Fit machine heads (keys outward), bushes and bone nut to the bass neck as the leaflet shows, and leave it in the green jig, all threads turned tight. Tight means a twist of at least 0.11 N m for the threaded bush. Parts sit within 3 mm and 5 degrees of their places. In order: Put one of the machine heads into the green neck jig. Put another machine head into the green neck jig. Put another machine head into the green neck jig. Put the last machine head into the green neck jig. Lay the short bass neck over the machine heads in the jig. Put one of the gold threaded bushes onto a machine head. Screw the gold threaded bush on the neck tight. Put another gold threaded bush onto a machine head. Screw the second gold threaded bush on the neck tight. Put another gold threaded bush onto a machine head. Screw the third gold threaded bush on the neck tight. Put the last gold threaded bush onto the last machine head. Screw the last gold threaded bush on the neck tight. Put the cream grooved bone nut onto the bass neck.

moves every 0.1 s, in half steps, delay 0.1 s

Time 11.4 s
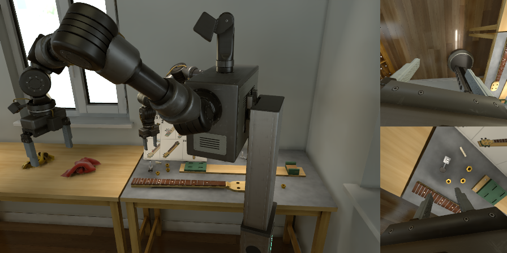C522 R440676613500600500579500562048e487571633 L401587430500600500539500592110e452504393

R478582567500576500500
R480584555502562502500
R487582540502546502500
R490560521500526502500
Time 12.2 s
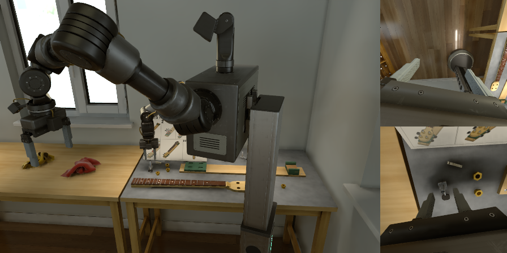C522 R436701628500600500600500509045e486595625 L401587430500600500539500592110e452504393

R500498500500500500500
hold
hold
hold
R498512498
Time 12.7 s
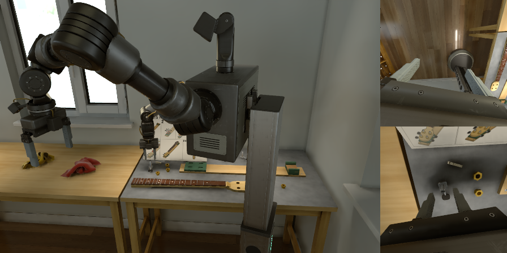C522 R436701628500600500600500509045e486595625 L401587430500600500539500592110e452504393

R498528500
R498550500
R498562500
R498556498
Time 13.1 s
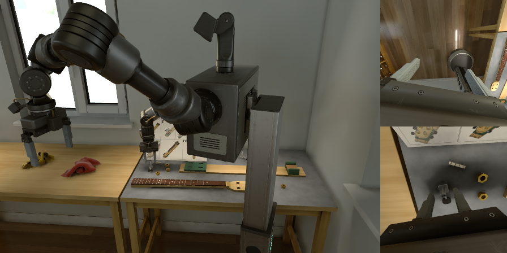C522 R436708628500600500600500509045e484599621 L402587430500600500539500592110e452504393

R498538500
R500520500
hold
hold
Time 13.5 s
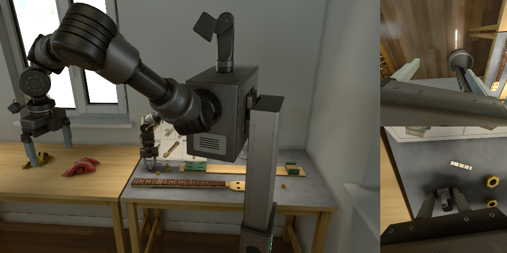C522 R435715628500600500600500509045e482607612 L401587430500600500539500592110e452504393

R500500502500500500460
R500500502500500500460
R500500500500500500460
R500500498500500500469
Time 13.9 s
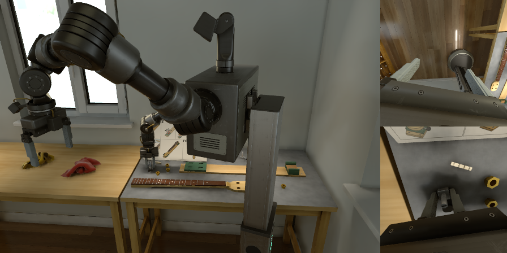C522 R435716628500600500600500509025e482607612 L401587430500600500539500592110e452504393

hold
hold
hold
hold
R500486500
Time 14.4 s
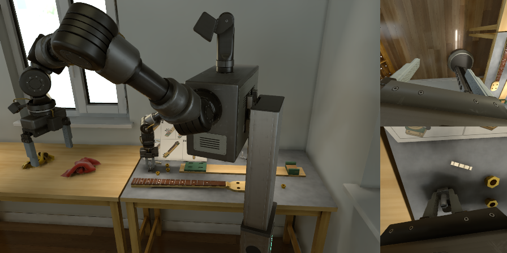C522 R435716628500600500600500509025e482607612 L401587430500600500539500592110e452504393

R500472500
R500446502
R506428501e515434564
R523418498498502500500e529426576
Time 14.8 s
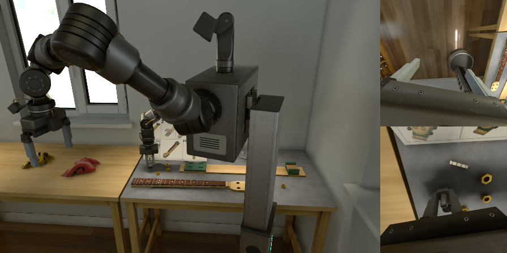C522 R435706628500600500600500509025e485598622 L401587430500600500539500592110e452504393

R546424492498504500500
R573450488500506500500
R594478486500508500500
R606496484498510498500
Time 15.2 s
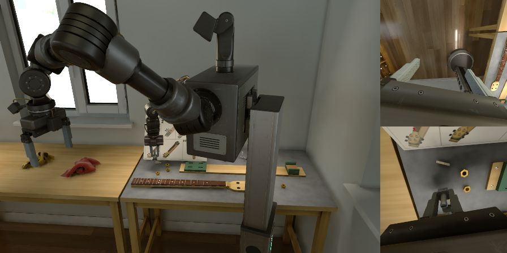C522 R447695626499600501600501505025e493589635 L401587430500600500539500592110e452504393

R607500482498510498500
R607500482498510500500e573496545
R607500480498508500500
R609500480498508500500
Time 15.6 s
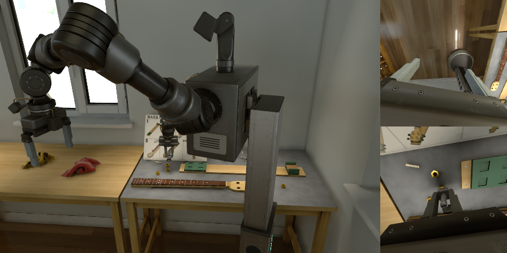C522 R469695623499600500600501498025e509588646 L401587430500600500539500592110e452504393

R607502482500508498500
R600506485500510498500
R590516485500508500500
R561538490e536520504
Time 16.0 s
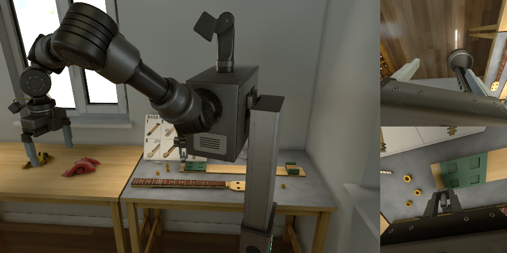C522 R493696618500600500600500491025e528590653 L402587430500600500539500592110e452504393

R534558494498502500500e513530494
R513554498e500530490
R504536499
R500518500
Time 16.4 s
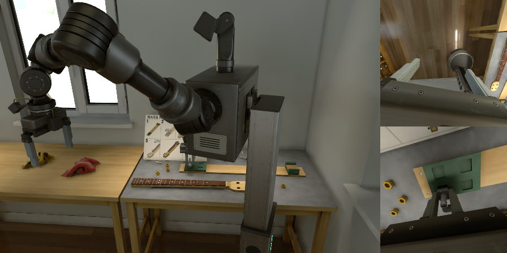C522 R497706618500600500600500490025e529594652 L401587430500600500539500592110e452504393

hold
hold
hold
R498506498
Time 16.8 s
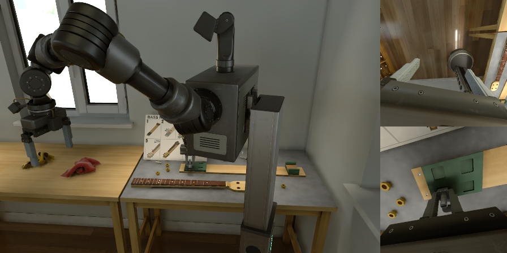C522 R497707618500600500600500490025e529596652 L402587430500600500539500592110e452504393

R498514498
R500516498
R500512500
R500508498500500500500
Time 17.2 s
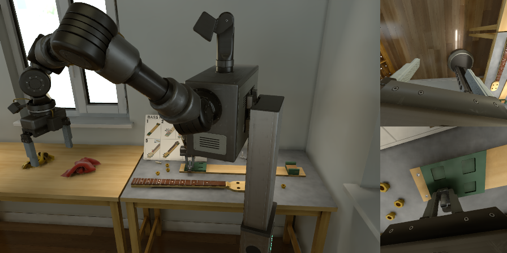C522 R497710618500600500600500490025e529597651 L401587430500600500539500592110e452504393

hold
hold
hold
R500500498500500500513
hold
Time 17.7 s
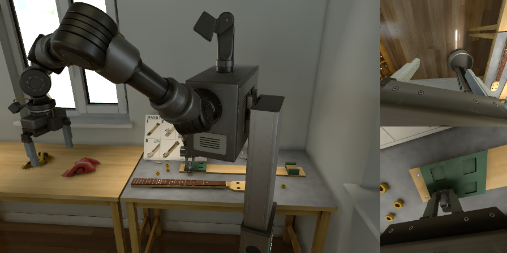C522 R497710618500600500599500490025e529598651 L401587430500600500539500592110e452504393

hold
hold
R500494502
R502484502
R502464502
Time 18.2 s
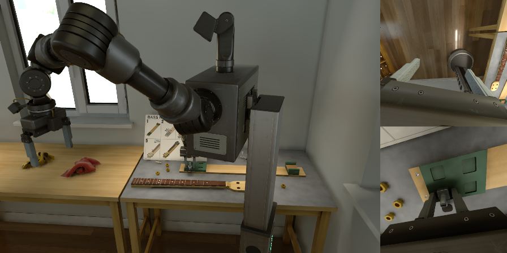C522 R497710617500600500599500490038e529598651 L401587430500600500539500592110e452504393

R506440501
R521436508500494500500
R547450520500484500500
R572472531500476500500
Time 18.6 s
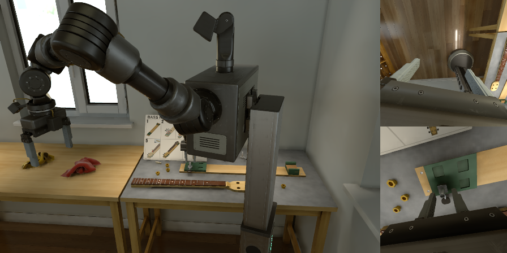C522 R499700618500600500600500491038e532592654 L401587430500600500539500592110e452504393

R589490538500474500500
R596498541500472500503e591468514
R598500543500470500500e596468508
R594500543500468500500
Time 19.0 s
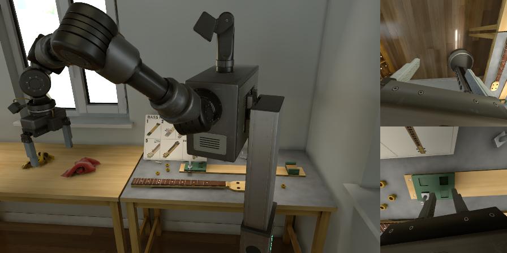C522 R519696627499600500599500513038e555583658 L402587430500600500539500592110e452504393

R598500541500468498500
R596500541500470500500
R598500543500470500500
R598500543500470500500
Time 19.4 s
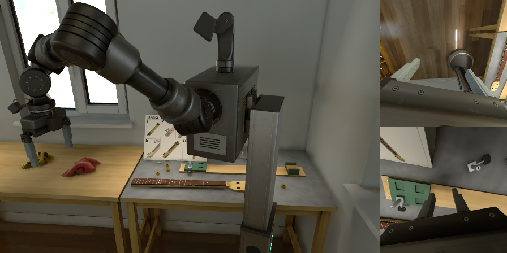C522 R536696634500600500595500532041e571579657 L401587430500600500539500592110e452504393

R596500541500470500500
R594500541500470500503
R596500541500468500500
R596500543500468500504
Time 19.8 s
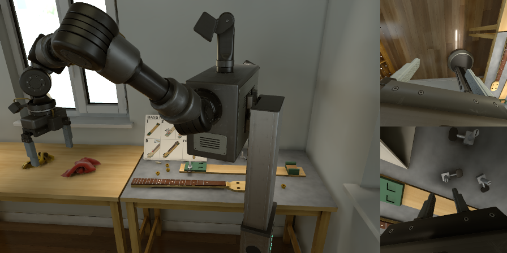C522 R557696643500600500585500552041e587572654 L402587430500600500539500592110e452504393

R596498543500470500500
R587504537500474500500
R572512531500478500500e504492501
R549518523500484500500e488504508
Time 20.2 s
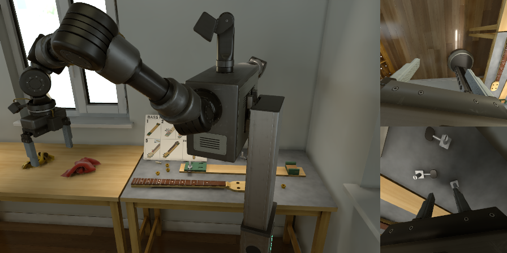C522 R577696652500600500572500569045e595566650 L402587430500600500539500592110e452504393

R524524512500492500500
R506522503
hold
R500502500502500500500
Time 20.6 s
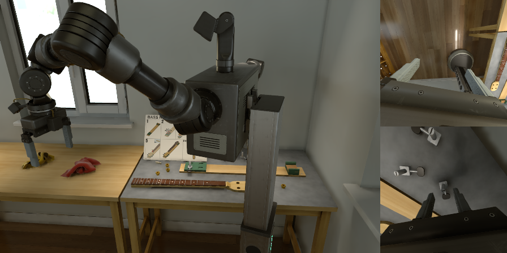C522 R583701655500600499567501575045e592569652 L401587430500600500539500592110e452504393

hold
hold
R500512500
R498528502
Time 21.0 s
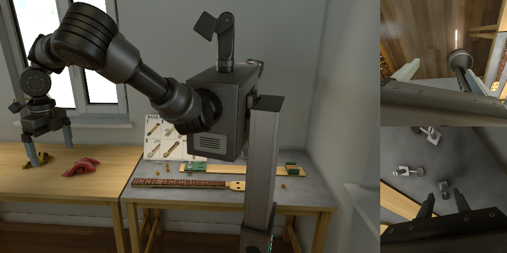C522 R583701655500600500567500575045e591570652 L402587430500600500539500592110e452504393

R498548500
R500562500500502500500
R500556500
R500538500
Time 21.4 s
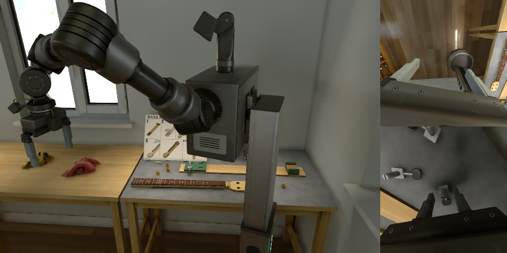C522 R583710655500600500567500574045e585577654 L401587430500600500539500592110e452504393

R500518498
hold
hold
R500498500500500500460
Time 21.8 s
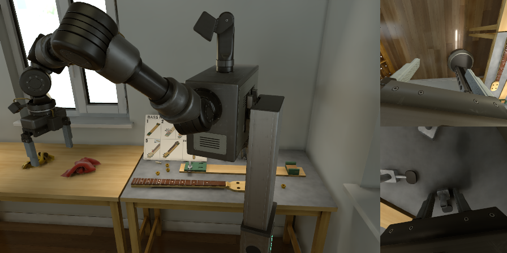C522 R583716655500600500567500574045e582583654 L402587430500600500539500592110e452504393

R500500502500500500460
R500500502500500500460
R500500500500500500461
hold
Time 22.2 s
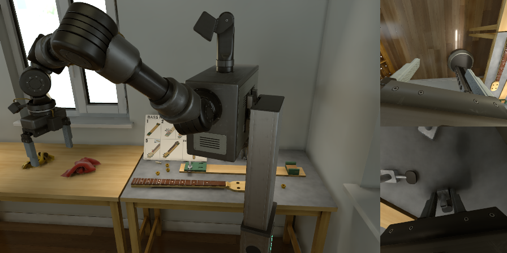C522 R583715655500600500567500574026e582583654 L401587430500600500539500592110e452504393

hold
hold
hold
R500486500
R500468500
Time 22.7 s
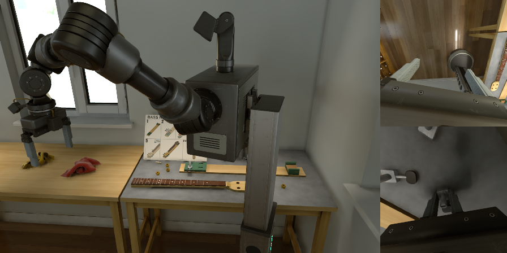C522 R583715655500600500567500574025e583582654 L401587430500600500539500592110e452504393

R500442500
R496422497500502500500
R476420484498510500500
R452430471498518500500
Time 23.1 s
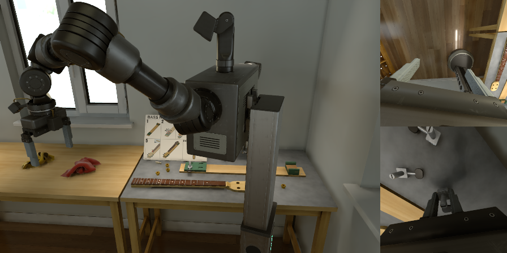C522 R582702655500600500568500573025e589572653 L402587430500600500539500592110e452504393

R426458459500528500500
R411484452500534500500
R402498446498536500500
R402500446498536500500
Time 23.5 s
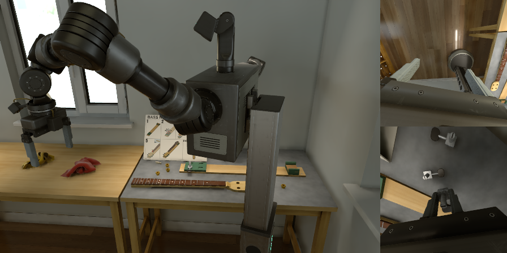C522 R564695644500600500584500554025e591568652 L402587430500600500539500592110e452504393

R400500444500538500500
R402500443500538500500
R400500442500538500500
R400500444500538500500
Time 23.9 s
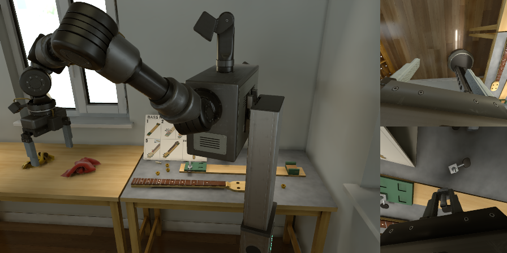C522 R546695634500600500595500533025e582575655 L402587430500600500539500592110e452504393

R400500444500538500500
R402500444500538500500
R408504447498536500500
R417512453498532500500
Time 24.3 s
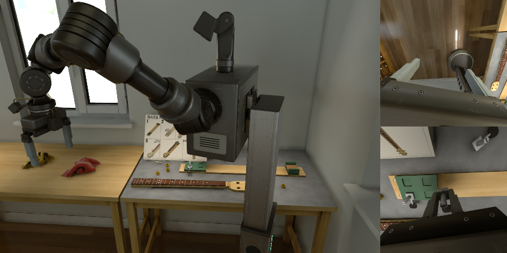C522 R525695622500600500600500506025e564586657 L401587430500600500539500592110e452504393

R441536465500522500500
R461556477500514500500
R486556489
R496538497
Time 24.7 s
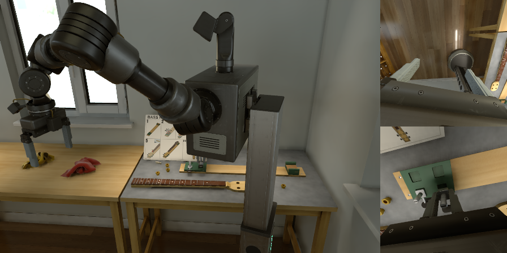C522 R513705616500600500600500491025e547598654 L401587430500600500539500592110e452504393

R502520500
hold
hold
hold
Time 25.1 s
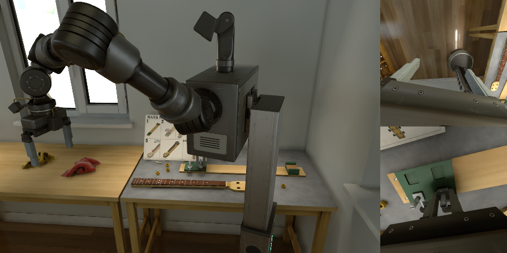C522 R513707616500600500600500491025e547599653 L402587430500600500539500592110e452504393

R498508502500502500500
R498516502
R500518500
R500514500
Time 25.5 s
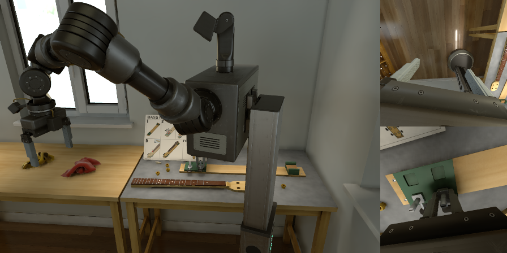C522 R513709616500600500600500490025e547600653 L401587430500600500539500592110e452504393

hold
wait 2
R500502500500500500500
hold
R500502500500500500513
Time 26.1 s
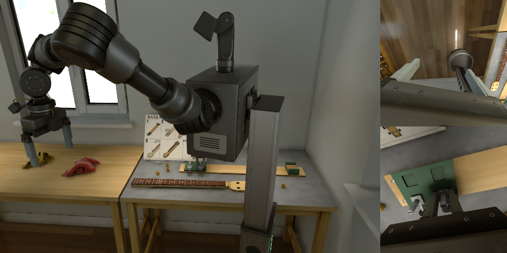C522 R513711616500600500600500490025e547601653 L401587430500600500539500592110e452504393

hold
hold
hold
R500498500
R500488500
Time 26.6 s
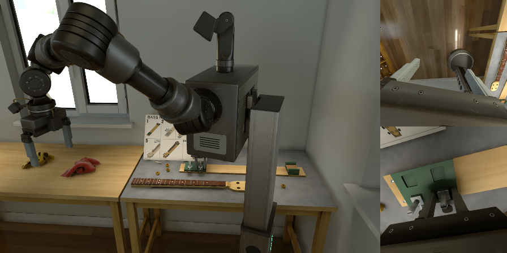C522 R513711616500600500600500490038e546602652 L401587430500600500539500592110e452504393

R500472500
R504448503500502500500e506466513
R512432510500508500500
R532442526500522500500
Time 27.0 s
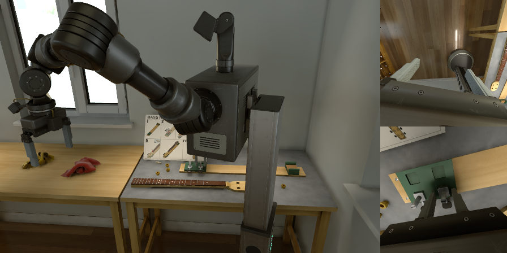C522 R513705616500600500599500490038e547598654 L401587430500600500539500592110e452504393

R556462542500536500503
R576482556500546500500
R586494566498552500505
R588500568498554500500
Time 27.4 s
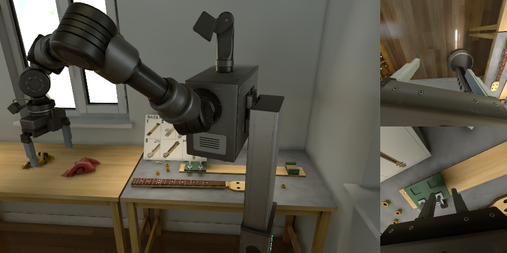C522 R524696624500600500594500467041e561588657 L401587430500600500539500592110e451504393

R587500570500556500500
R586500568500556500500
R584500565500554500503
R573506557500546500500
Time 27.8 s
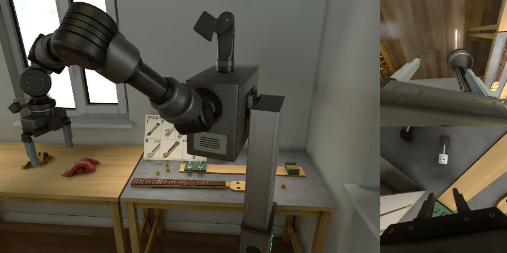C522 R544696640500600500570500429046e582576655 L401587430500600500539500592110e452504393

R557514544500536500500
R534522528500522500500
R514526513500510500500
R502518502
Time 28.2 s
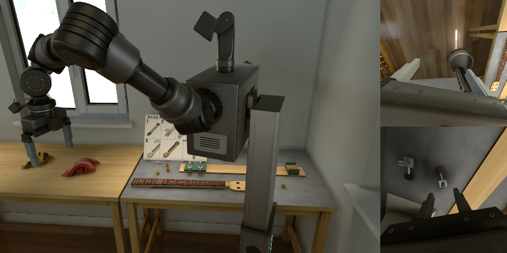C522 R555700648500600500552500415046e584575655 L402587430500600500539500592110e452504393

hold
hold
hold
R500512498
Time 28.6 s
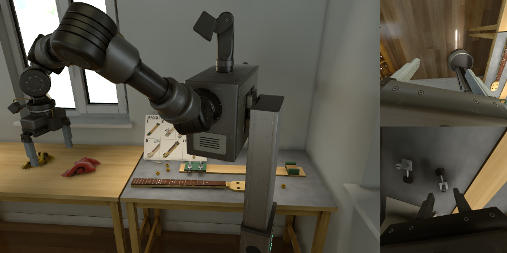C522 R555701648500600500552500414046e583575655 L401587430500600500539500592110e452504393

R500528498
R498550498
R498562500
R498554500
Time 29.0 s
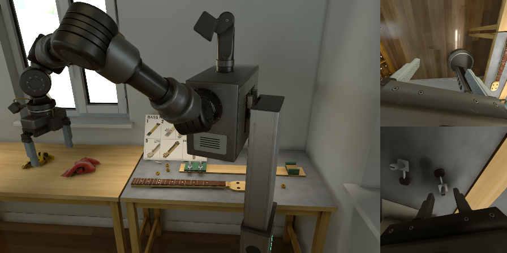C522 R555707648500600500552500414046e580580655 L402587430500600500539500592110e452504393

R502538500e478528500
R502518498e484514501
R498504500
hold
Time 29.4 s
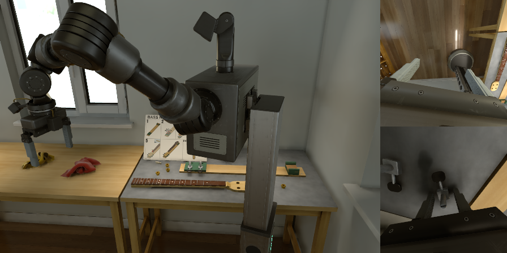C522 R555716648500600499552500414046e576586655 L401587430500600500539500592110e452504393

R500500500500500500460
R500500500500500500460
R500500500500500500460
R500500500500500500467
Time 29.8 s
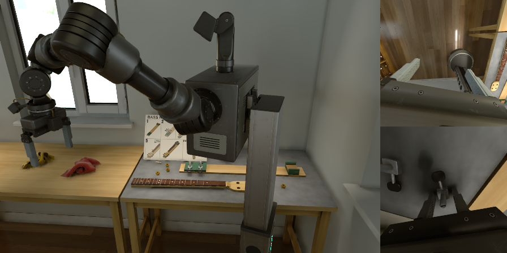C522 R554715648500600500552500414033e575586655 L401587430500600500539500592110e452504393

hold
hold
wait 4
R500490500
R500474500
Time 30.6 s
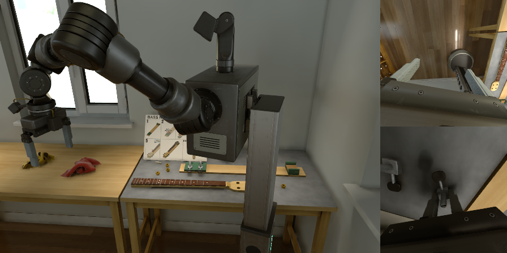C522 R554715648500600500552500414025e575586655 L401587430500600500539500592110e452504393

R500452500
R498434498500498500500
R487424492500490500500
R472424485500480500500
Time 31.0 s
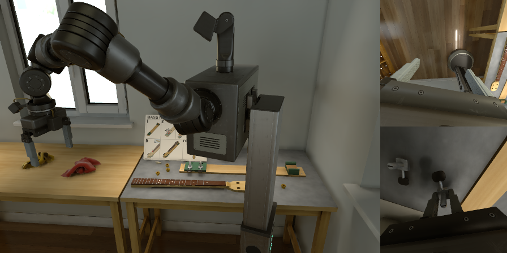C522 R554704648500600500553500415025e580579655 L401587430500600500539500592110e452504393

R446448472500466500500
R425472463500452500500
R412492456500442498500
R409498454500440498500
